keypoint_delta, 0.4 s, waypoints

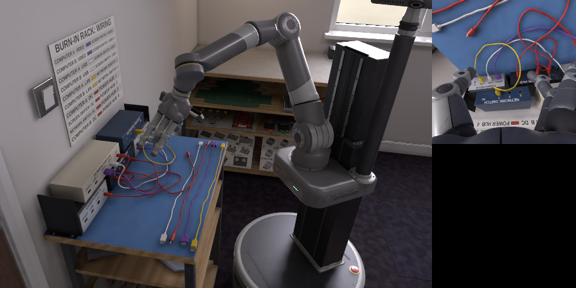R -160 626 1067, -31 94 12, -43 -2 -90, 111, tips 0 -72 176, 30 125 157, 0 61 178, -30 121 161. Base. Camera 756, 1 52 85, 100 -3 0

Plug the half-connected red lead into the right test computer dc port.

R505499527531507460516505543t500514499i500500500m500481494r500504497 B500500500
